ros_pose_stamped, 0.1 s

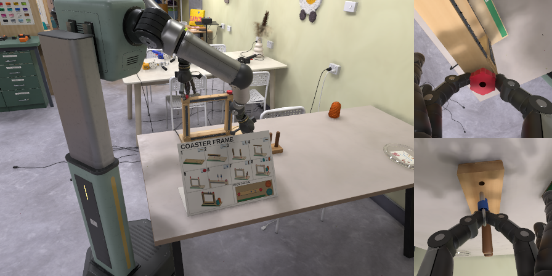R 570 -449 834, 38 -32 -87, 65 76 0, 0, tips 0 -5 145, 23 81 144, 0 5 146, -23 78 145. L 470 -68 1038, 1 -1 -100, -97 -25 -1, 24, tips 0 22 144, 23 -79 145, 0 -20 146, -23 -78 145. Base. Camera -698 -935 1594, 74 46 -49, 53 -85 1
right_pose: {position: {x: 0.5701, y: -0.4488, z: 0.8335}, orientation: {x: 0.334, y: 0.907, z: -0.087, w: 0.242}}
right_gripper: {position: 0.0000}
right_thumb: {thumb_x: 0.0000, thumb_y: -0.0052, thumb_z: 0.1446}
right_index: {index_x: 0.0230, index_y: 0.0812, index_z: 0.1440}
right_middle: {middle_x: 0.0000, middle_y: 0.0048, middle_z: 0.1456}
right_ring: {ring_x: -0.0230, ring_y: 0.0780, ring_z: 0.1452}
left_pose: {position: {x: 0.4698, y: -0.0677, z: 1.0383}, orientation: {x: -0.790, y: 0.613, z: -0.008, w: 0.000}}
left_gripper: {position: 0.0238}
left_thumb: {thumb_x: 0.0000, thumb_y: 0.0218, thumb_z: 0.1441}
left_index: {index_x: 0.0230, index_y: -0.0795, index_z: 0.1447}
left_middle: {middle_x: 0.0000, middle_y: -0.0197, middle_z: 0.1455}
left_ring: {ring_x: -0.0230, ring_y: -0.0779, ring_z: 0.1450}
base: {forward: 0.0000, left: 0.0000, turn_left: 0.000}

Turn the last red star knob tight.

right_pose: {position: {x: 0.5703, y: -0.4486, z: 0.8335}, orientation: {x: 0.334, y: 0.907, z: -0.088, w: 0.243}}
right_thumb: {thumb_x: 0.0000, thumb_y: 0.0027, thumb_z: 0.1407}
right_index: {index_x: 0.0230, index_y: 0.0808, index_z: 0.1442}
right_middle: {middle_x: 0.0000, middle_y: -0.0053, middle_z: 0.1406}
right_ring: {ring_x: -0.0230, ring_y: 0.0781, ring_z: 0.1448}
left_pose: {position: {x: 0.4702, y: -0.0677, z: 1.0385}, orientation: {x: -0.788, y: 0.616, z: -0.007, w: 0.000}}
left_gripper: {position: 0.0037}
left_thumb: {thumb_x: 0.0000, thumb_y: 0.0178, thumb_z: 0.1426}
left_index: {index_x: 0.0230, index_y: -0.0791, index_z: 0.1449}
left_middle: {middle_x: 0.0000, middle_y: -0.0122, middle_z: 0.1430}
left_ring: {ring_x: -0.0230, ring_y: -0.0784, ring_z: 0.1450}
